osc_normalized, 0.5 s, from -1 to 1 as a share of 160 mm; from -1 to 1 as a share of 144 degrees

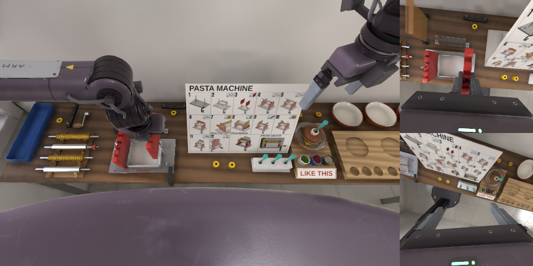R 376 -278 438, 0 0 -100, 34 -94 0, 110. L 397 151 226, 26 0 -97, -1 -100 0, 16. Base. Head 0 63. Camera 119 -1 768, 45 0 -89, 0 -100 0

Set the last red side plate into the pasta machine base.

[0.000, 0.000, 0.000, 0.000, 0.000, 0.000, -1.00, 0.001, -0.041, -0.042, 0.000, 0.000, 0.000, 1.00, 0.000, 0.000, 0.000, 0.000, 0.000]
